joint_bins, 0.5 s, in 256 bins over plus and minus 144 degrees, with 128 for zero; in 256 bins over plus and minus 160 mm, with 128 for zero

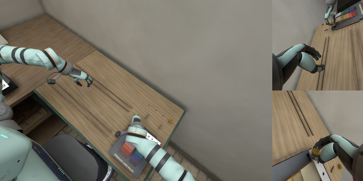R joints 83 70 -82 133 66 -69 89, 434 -128 920, 0 0 -100, 90 44 0, 17, tips 10 25 103, 21 53 104, 5 57 105. L joints 52 84 -29 135 107 -75 41, 402 199 1021, 0 0 -100, -71 71 0, 25, tips 13 -21 104, 20 -58 105, 5 -58 105. Torso joints 228. Base. Camera 242 -193 1599, 47 24 -85, 61 -79 11

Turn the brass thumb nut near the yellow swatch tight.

128 128 128 128 128 128 128 72 119 106 136 131 140 131 129 141 132 128 128 128 128 128 128 128 79 128 128 128 128 128 128 128 128 128 128 128 128 128
